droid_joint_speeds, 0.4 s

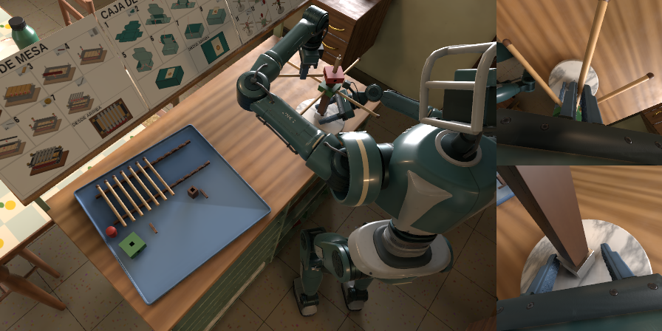R joints 50 13 -67 70 97 -45 -59, 497 119 860, 3 85 -52, 100 -4 0, 67. L joints 99 44 -86 90 -84 100 135, 498 225 1073, 0 0 -100, 100 -5 0, 9. Torso joints 412. Base. Camera -382 544 1916, 53 -10 -84, -11 -99 4

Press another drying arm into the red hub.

[0.01, 0.00, 0.00, 0.01, 0.00, 0.00, 0.01, 0.40, 0.06, -0.06, -0.07, -0.03, 0.05, -0.03, 0.05, 1.00, -0.003, 0.000, 0.000, 0.000]
